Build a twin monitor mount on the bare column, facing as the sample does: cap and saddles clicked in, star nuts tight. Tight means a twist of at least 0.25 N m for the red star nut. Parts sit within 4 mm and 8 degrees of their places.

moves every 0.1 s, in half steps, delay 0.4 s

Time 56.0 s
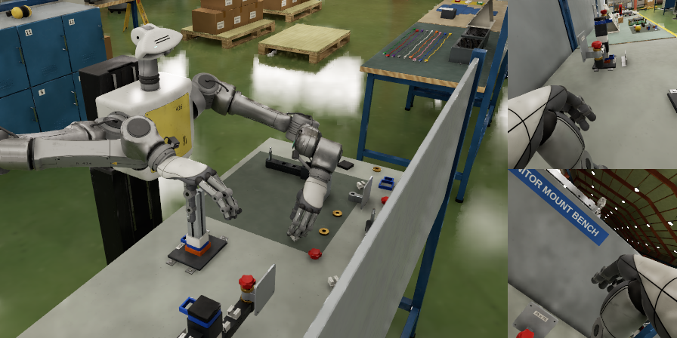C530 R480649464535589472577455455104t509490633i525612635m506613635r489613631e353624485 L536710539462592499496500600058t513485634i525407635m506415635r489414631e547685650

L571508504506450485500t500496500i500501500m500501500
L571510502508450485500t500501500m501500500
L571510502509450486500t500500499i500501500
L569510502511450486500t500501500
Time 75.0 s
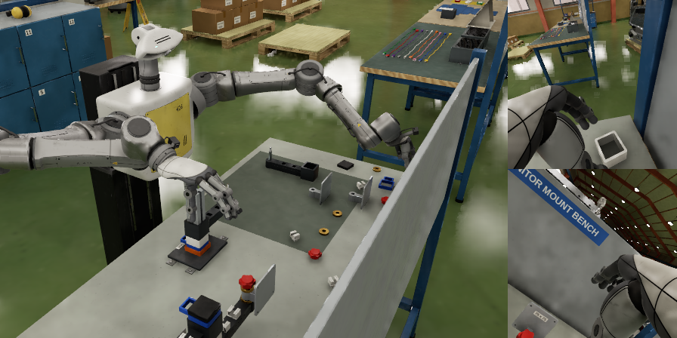C530 R481649464535589472577455455104t509490633i525612635m506613635r489613631e353624485 L647712632541590486467500405061t512488634i525410636m507410636r489457572e552646672

L496498499
hold
L498500500
L497510497
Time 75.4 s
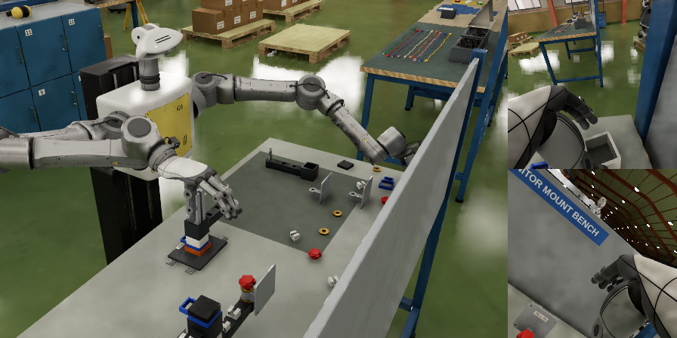C530 R481650464535589472577455455104t509490633i525612635m506613635r489613631e353624485 L653723635544589488473500404061t512488634i525410636m507410636r489457572e553655666

L495518495
L497522497499500498500
L498520500
L498514501
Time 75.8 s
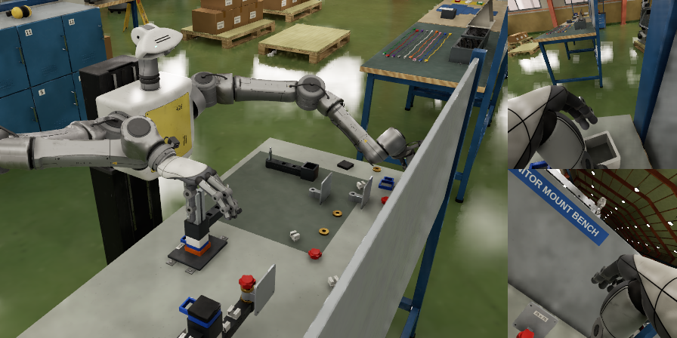C530 R481649464535589472577455455104t509490633i525612635m506613635r489613631e353624485 L653723634545588488473500404061t512488634i525410636m507410636r489457572e553656665

L498508501
hold
hold
hold
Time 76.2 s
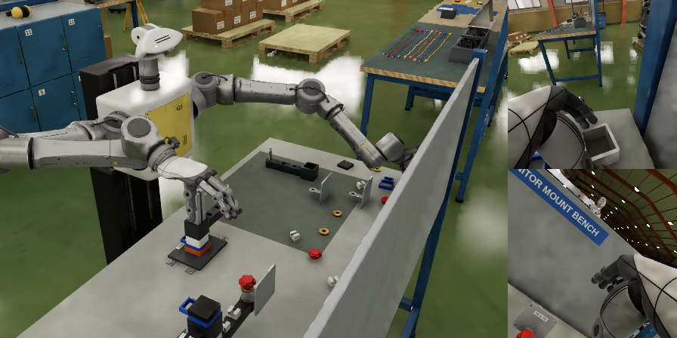C530 R481649464535589472577455455104t509490633i525612635m506613635r489613631e353624485 L653728633546588487473500404061t512488634i525410636m507410636r489457572e553659665

Lt501496500i500503500m500504500
Lt501495500i500505500m500505500
Lt501495500m500505500
Lt501496500i500505500m500506500
Lt501496500i500505500m500506500
